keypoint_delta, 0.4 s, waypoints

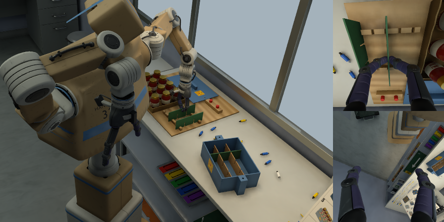R -72 712 787, 0 100 0, 53 0 85, 126, tips 0 -74 146, 0 74 147. L 166 1154 1587, 0 100 0, -53 0 85, 0, tips 0 7 146, 0 -7 146. Base. Camera 1222, 4 59 80, 100 -7 0

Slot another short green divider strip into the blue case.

R499500500501500500501500500 L507425485501499500501499500t500489495i500516492 B500500500
